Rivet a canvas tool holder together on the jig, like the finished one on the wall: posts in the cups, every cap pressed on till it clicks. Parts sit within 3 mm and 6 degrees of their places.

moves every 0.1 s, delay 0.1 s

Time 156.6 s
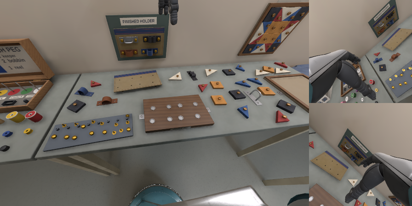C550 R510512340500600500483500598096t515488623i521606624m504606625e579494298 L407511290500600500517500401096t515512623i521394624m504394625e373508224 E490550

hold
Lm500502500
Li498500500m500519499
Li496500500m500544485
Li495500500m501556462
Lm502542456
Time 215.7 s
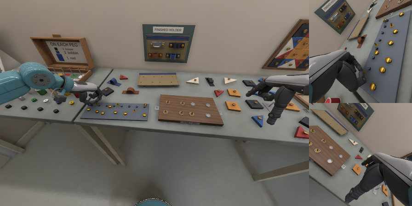C545 R587559307500600500509500600072t515488623i516605624m506544575e635530233 L429589340500600500442500419000t518462606i519448608m506457571e372541262 E505546

Lm500500497
L500498500
L501489500
L506480500e501492503
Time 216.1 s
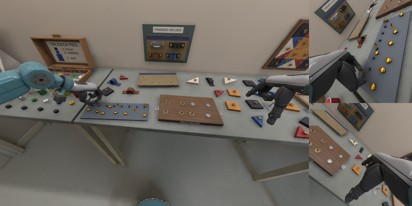C545 R587559307500600500509500600072t515488623i516605624m506544575e635530233 L429588340500600500442500419000t518462606i519448608m506456568e372541262 E505546

L522479499500502500500
L538483499500504500500m500499499
L549490499500506500500
L553496499500506500500
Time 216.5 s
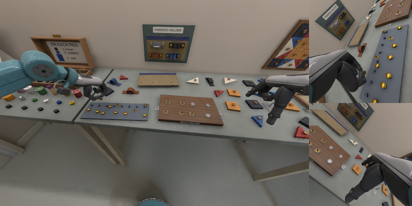C545 R587560308500600500509500600072t515488623i516605624m506544575e635530233 L440580340500600500439500421000t518462606i519448608m506456567e375539267 E505546

L555500498500506500500
L555500498500506499500e527500533
L555500498500506499500
L554500498500506500500
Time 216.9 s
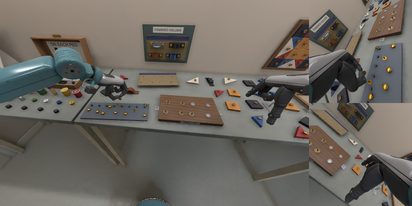C545 R587560308500600500509500600072t515488623i516605624m506544575e635530233 L464580339500600500432500427000t518462606i519448608m506455567e385540281 E505546

L554501498500505500500
L555500499500505499500
L555500498500506499500e540498526
L554500498500506500500
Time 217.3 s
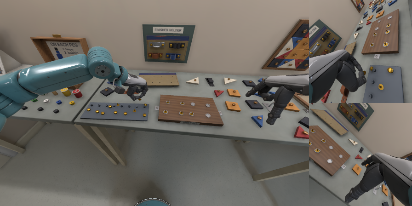C545 R587560308500600500509500600072t515488623i516605624m506544575e635530233 L484580338500600500427500432000t518462606i519448608m506455567e400541294 E505546

L554500499501506500500
L555500499501506500500
L555500498500506499500
L554500498500506499500
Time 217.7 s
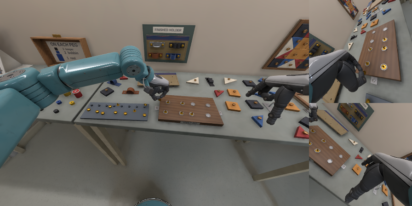C545 R587560308500600500509500600072t515488623i516605624m506544575e635530233 L510580338500600500420499440000t518462606i519448608m506455567e419540303 E505546

L554500498501506500500e549496507
L554500498501505500500e551495504
L554499498501505499500e552497501
L550500499500505499500e549499497
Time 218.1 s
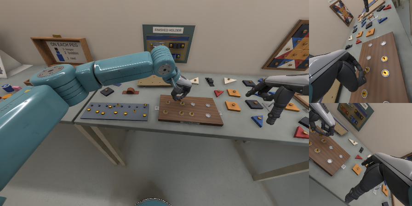C545 R587560308500600500509500600072t515488623i516605624m506544575e635530233 L534580337499600500416499446000t518462606i519448608m506455567e440539307 E505546

L538502499500504499500
L524505499501503500500
L510504500
L503502501
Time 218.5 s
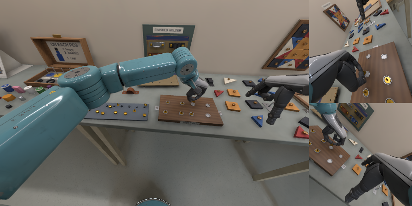C545 R587560308500600500509500600072t515488623i516605624m506544575e635530233 L548582336499600500413499451000t518462606i519448608m506455567e457540305 E505546

L500500500500500499500
hold
hold
hold
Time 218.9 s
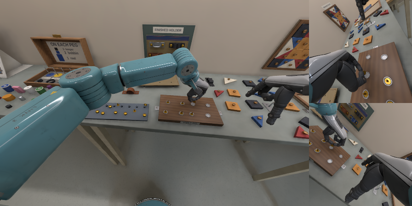C545 R587560308500600500509500600072t515488623i516605624m506544575e635530233 L548582336500600500413500451000t518462606i519448608m506455567e457540305 E505546

hold
L499505500
L499510500
L499512500
L500510500t501498499i501502499
L500506500t500499500i500501500
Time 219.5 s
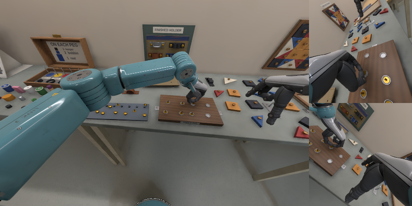C545 R587560308500600500509500600072t515488623i516605624m506544575e635530233 L548585336500600500413500451000t518462606i519448608m506455567e457542305 E505546

Lt500501500i500499500
Lt500502500
Lt500503500i500497500
Lt500503500i499497500
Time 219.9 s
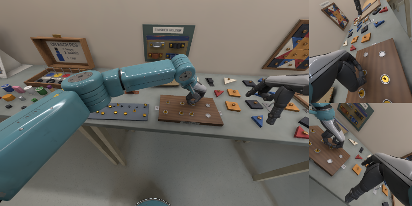C545 R587560308500600500509500600072t515488623i516605624m506544575e635530233 L548586336500600500413500451000t518463606i519447608m506455567e457543305 E505546

Lt500504500i499493500m500500502
Lt500502500m500502504
Lm500501504
Lm500500505
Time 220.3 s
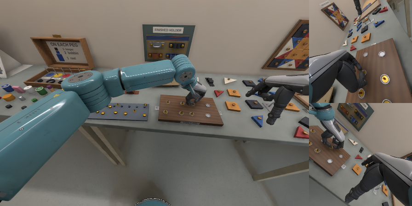C545 R587560308500600500509500600072t515488623i516605624m506544575e635530233 L548586336500600500413500451003t517467606i518441608m506456568e457543305 E505546

Lm500500502
Lm500500502
Lt500500501m500500502
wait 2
L495494500
